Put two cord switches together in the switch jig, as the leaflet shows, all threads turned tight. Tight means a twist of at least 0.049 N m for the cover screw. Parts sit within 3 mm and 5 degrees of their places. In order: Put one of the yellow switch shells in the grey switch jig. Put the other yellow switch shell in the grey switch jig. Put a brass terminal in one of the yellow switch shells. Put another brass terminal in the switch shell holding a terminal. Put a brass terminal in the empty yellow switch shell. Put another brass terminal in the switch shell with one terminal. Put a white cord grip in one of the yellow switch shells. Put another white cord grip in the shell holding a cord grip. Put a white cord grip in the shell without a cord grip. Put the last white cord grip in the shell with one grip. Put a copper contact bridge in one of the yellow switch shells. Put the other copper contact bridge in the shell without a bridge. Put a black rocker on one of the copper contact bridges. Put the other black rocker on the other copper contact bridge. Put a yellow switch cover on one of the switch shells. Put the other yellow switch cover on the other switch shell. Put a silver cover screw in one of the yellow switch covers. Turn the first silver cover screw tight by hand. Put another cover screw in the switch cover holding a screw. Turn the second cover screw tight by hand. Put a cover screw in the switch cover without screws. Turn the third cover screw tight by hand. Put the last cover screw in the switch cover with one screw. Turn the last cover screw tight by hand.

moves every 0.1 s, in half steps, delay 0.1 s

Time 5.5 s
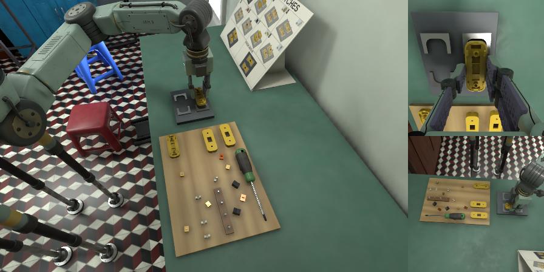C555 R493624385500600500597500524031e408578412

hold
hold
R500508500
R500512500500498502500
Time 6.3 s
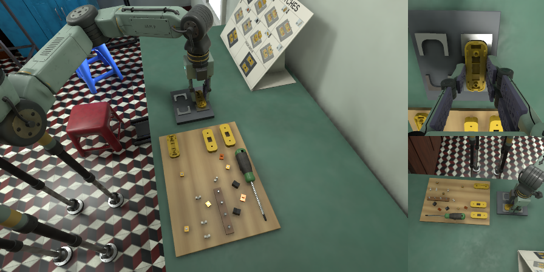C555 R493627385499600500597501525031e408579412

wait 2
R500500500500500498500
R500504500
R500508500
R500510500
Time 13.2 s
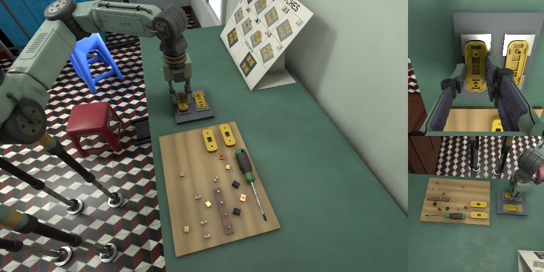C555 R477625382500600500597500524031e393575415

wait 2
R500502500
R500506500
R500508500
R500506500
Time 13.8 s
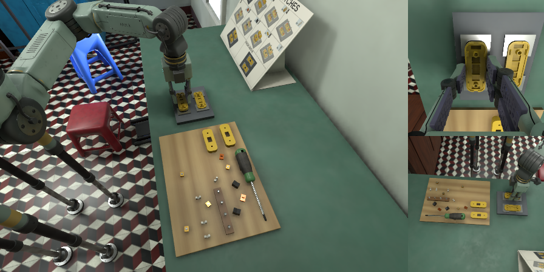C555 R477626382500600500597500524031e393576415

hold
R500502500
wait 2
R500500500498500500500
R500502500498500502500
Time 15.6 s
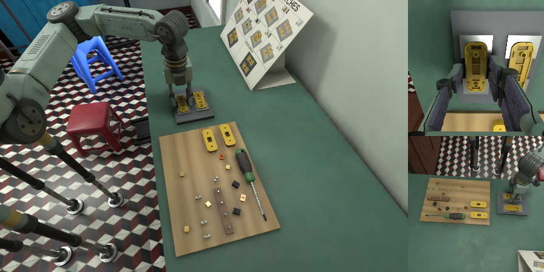C555 R477628382499600499597501524040e393578415

R500488500
R500476498500498500500
R502468486500490500500e507474495
R503468466500480500478
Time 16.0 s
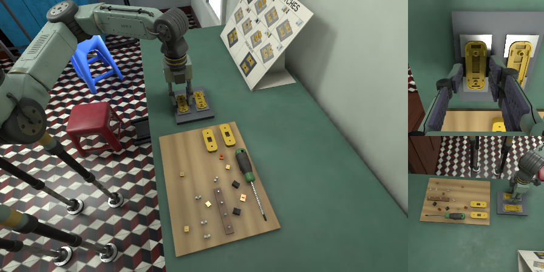C555 R477625381499600499597501525040e394575415

R506470436502462500500
R508478406500444500500e545460485
R510488384500430500500e558450476
R511494372500422500500e569450470
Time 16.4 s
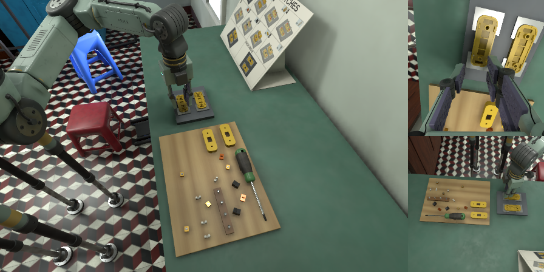C555 R478620367500600499585500553026e402567412

R510498368500418500500e576450463
R512500368500418500500e587470461
R510500368498418500500e594484456
R512504368498418500500e601498451
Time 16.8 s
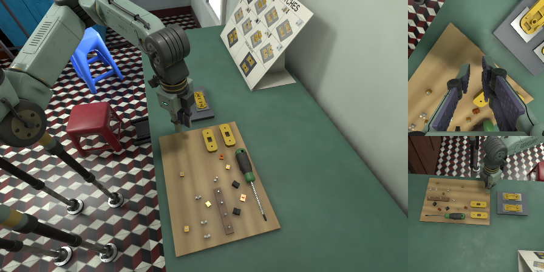C555 R480619340500600500544500590018e419560403

R510508380498424500500e593502449
R508514394498434500500
R505520426498454500500
R505522454500470500500e540514476
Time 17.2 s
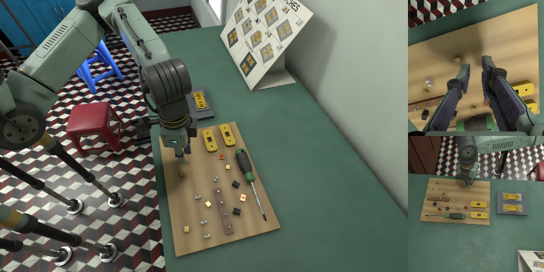C555 R482622317500600500496500600018e436558393

R503520480e525532494
R503514492498494500500e514534502
Re503518505
hold
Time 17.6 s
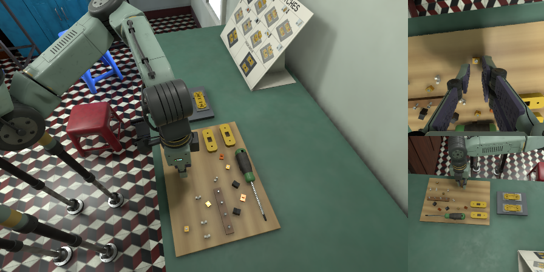C555 R483625313500600500486500599018e439564392

hold
hold
R498512502500502500500
R498522500500504500500
R500524500
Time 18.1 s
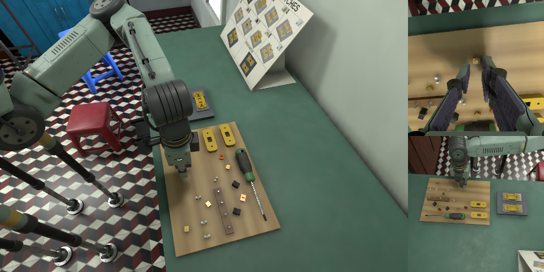C555 R483626313500600500487500599018e440565393

R500516500
R500512500
R500510500
hold
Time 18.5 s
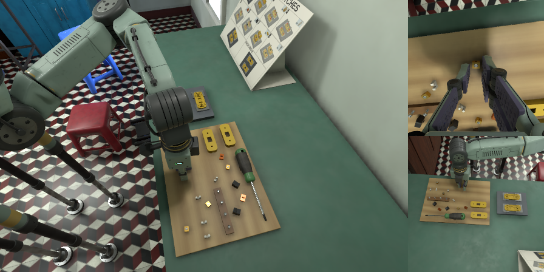C555 R483630313500600500488500599018e440567393

hold
R500498500500500500491
hold
R500500500
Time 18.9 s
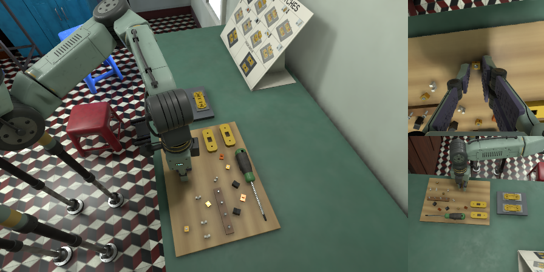C555 R483630313500600500488500599016e440567393

hold
R500500500500500500496
hold
hold
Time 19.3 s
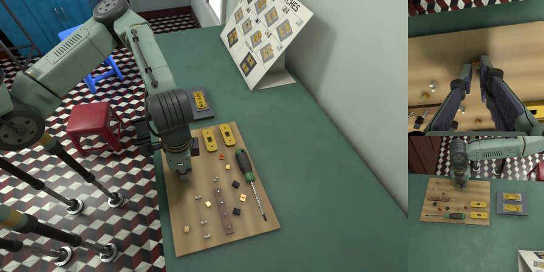C555 R483630313500600500488500599011e440567393

hold
R500488500
R500476502
R500462510500506500500
R504458525500516500500
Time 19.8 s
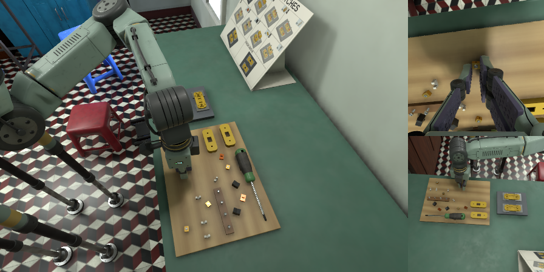C555 R483627313500600500488500599011e439565393

R512458556500536500500e464496527
R517464590500554500500
R519476616502570500500
R521488627502578500500e440540548
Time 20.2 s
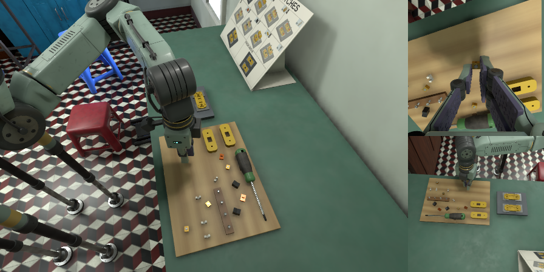C555 R485619327500600499517501599011e430568401

R523496631502582500500e441538542
R523500631502582500500e438518535
R522502633502582500500e441504527
R523504629502580498500e452508521
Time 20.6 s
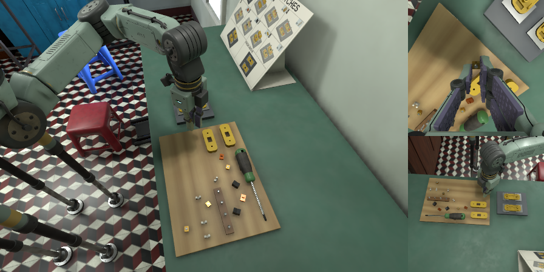C555 R489618353500600499567501574011e417573408

R520512618502574498500e461518518
R518518606500568500500e472524514
R513526575502548500500
R510528544502530498500
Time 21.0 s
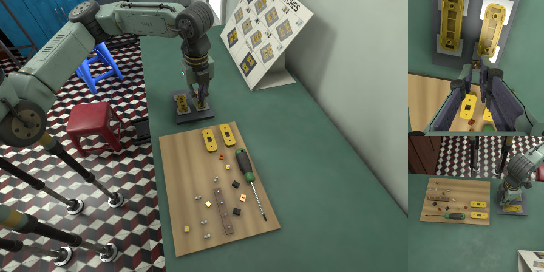C555 R493620376499600499594501533011e411577411

R505524519
R501512504
R500506498
R500502498
